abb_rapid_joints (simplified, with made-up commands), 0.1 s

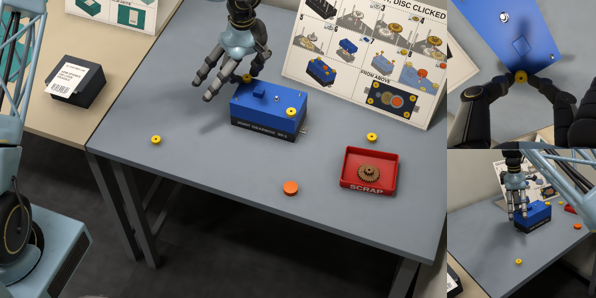R joints -12 51 -48 92 43 57 168, 749 -235 119, 0 0 -100, -79 61 0, 23, tips 0 -25 177, 30 128 154, 0 21 177, -30 126 155. Torso joints 485. Base. Camera -259 -683 1291, 53 28 -80, 39 -92 -6
MoveAbsJ [-12.4,50.9,-48.2,91.9,43.5,57.2,167.8], v10, fine, tool0;
g_MoveTo 22.6;
Set_thumb [0.0,-24.6,176.9];
Set_index [30.3,128.1,153.8];
Set_middle [0.0,21.3,177.3];
Set_ring [-30.3,126.2,155.5];
Set_torso [484.9];
Set_base [0.0,0.0,0.0];

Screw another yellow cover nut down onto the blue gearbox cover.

MoveAbsJ [-10.9,49.7,-45.6,91.9,41.1,56.1,157.3], v150, fine, tool0;
g_MoveTo 24.1;
Set_thumb [0.0,-25.2,176.8];
Set_index [30.3,128.6,153.2];
Set_middle [0.0,22.3,177.3];
Set_ring [-30.3,125.9,155.8];
Set_base [0.0,-0.1,0.0];
